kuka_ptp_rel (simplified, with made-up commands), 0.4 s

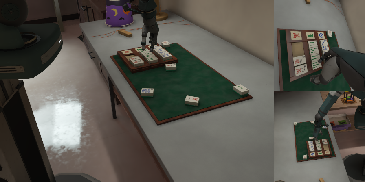R joints -36 40 103 27 -24, 460 292 966, -18 -44 -88, 47 75 -47, 34, tips 15 13 124, 15 80 125, 7 44 74. Torso joints 747. Base. Camera 489 -762 1412, -7 84 -53, 100 5 -6

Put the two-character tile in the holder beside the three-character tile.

PTP_REL {A1 6.92, A2 -1.94, A3 8.22, A4 -22.45, A5 28.47}
